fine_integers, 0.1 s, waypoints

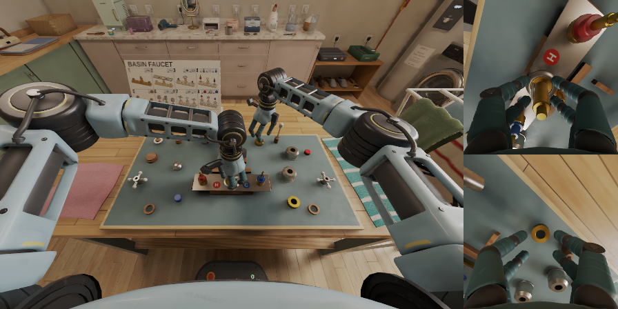R 606 -126 82, 0 0 -100, 68 -74 0, 39, tips 18 -28 131, 19 27 131, -19 28 131, -19 -28 131. L 396 0 73, 0 0 -100, 87 49 0, 31, tips 18 24 132, 19 -24 131, -19 -24 131, -19 23 131. Base. Head 0 51. Camera 131 -1 534, 63 0 -78, 0 -100 0
60600,-12639,8163,-29250,-11418,-33,3889,1836,-2777,13075,1857,2732,13058,-1857,2778,13130,-1857,-2789,13081,39646,-23,7334,-15798,-27145,52,3131,1824,2359,13153,1857,-2391,13115,-1857,-2409,13136,-1857,2343,13126,0,0,0,-43,8917

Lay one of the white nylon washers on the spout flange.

60596,-12567,8253,-29255,-11421,-25,3872,1836,-2706,13071,1857,2688,13055,-1857,2749,13066,-1857,-2767,13065,39740,-225,7563,-15262,-27448,59,3144,1824,2366,13149,1857,-2404,13109,-1857,-2423,13130,-1857,2417,13139,37,-62,3,-99,8888
